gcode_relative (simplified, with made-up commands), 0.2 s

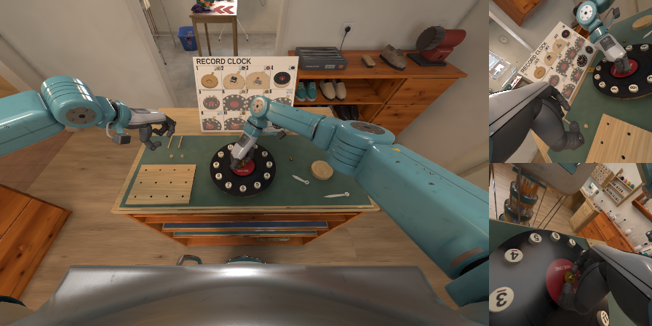R 474 7 36, 1 -1 -100, -64 77 -1, 11, tips 18 29 106, 18 65 108, 7 43 74. L 466 246 176, 0 0 -100, -87 49 0, 15, tips 17 -26 106, 17 -68 108, 6 -44 74. Base. Head 0 55. Camera 121 0 551, 57 0 -82, 0 -100 0

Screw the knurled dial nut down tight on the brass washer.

T1 G91 G1 X0.3 Y0.1 Z-0.6 A-0.1 B-0.1 C-19.7 S0.0
T1 M100 (thumb) -0.1 4.5 -1.7
T1 M100 (index) 0.2 -4.2 -2.2
T1 M100 (middle) 0.0 0.0 -1.6
T2 G91 G1 X0.0 Y0.0 Z0.0 A0.0 B0.0 C0.0 S15.2
